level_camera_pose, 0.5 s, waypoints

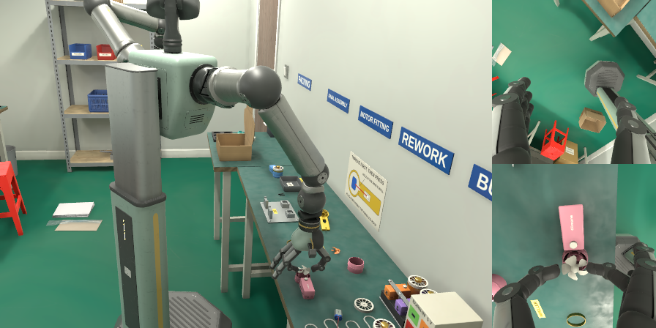R 198 694 966, 0 100 0, -100 0 -7, 36, tips 0 -29 129, 23 91 138, 0 25 131, -23 91 137. L -388 351 1910, 0 100 0, 71 0 -71, 126, tips 0 76 145, 23 -74 147, 0 -74 147, -23 -74 147. Base. Camera 727, 1 35 94, 100 -4 0
R549673491500600500400500493036t500500500i500500500m500500500r500500500 L403588727500600500571500429126t500500500i500500500m500500500r500500500 B500500500

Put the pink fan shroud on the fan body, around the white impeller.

R551670492500600499400500493057t500491506i500511491m500513506r500511493
